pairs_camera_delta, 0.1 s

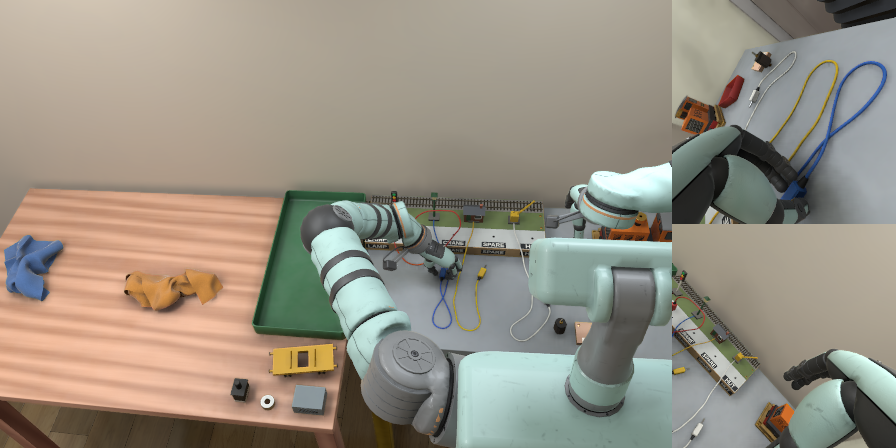R 413 2 1128, 11 64 76, 11 -77 63, 81, tips 13 -10 103, 18 89 104, 3 90 105. L 239 112 1471, 15 50 85, -95 -16 26, 18, tips 13 -24 105, 18 -54 105, 3 -54 105. Camera 1236, -11 -63 -77

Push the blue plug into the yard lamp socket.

R: position x=+0 y=+0 z=+0 | L: position x=+0 y=+0 z=+1 rotation rx=+0.0 ry=+0.0 rz=+0.0 grip=-5 thumb thumb_x=+0 thumb_y=-6 thumb_z=+0 index index_x=+0 index_y=+3 index_z=+1 middle middle_x=+0 middle_y=+3 middle_z=+1
